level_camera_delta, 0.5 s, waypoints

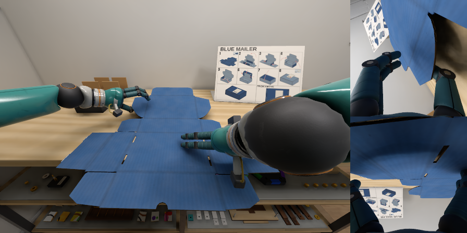R 128 235 259, 8 69 71, -100 3 8, 126, tips 0 -102 126, 12 102 129, -12 102 129. L -133 188 461, 76 30 58, -48 86 18, 33, tips 0 26 146, 12 -24 146, -12 -24 146. Base. Head 0 30. Camera 247, 0 50 87, 100 0 0

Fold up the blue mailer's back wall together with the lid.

R501506499499500496500t500501500i500501500m500501499 L501476486503516512509t500504500i500495500m500495500 B500500500
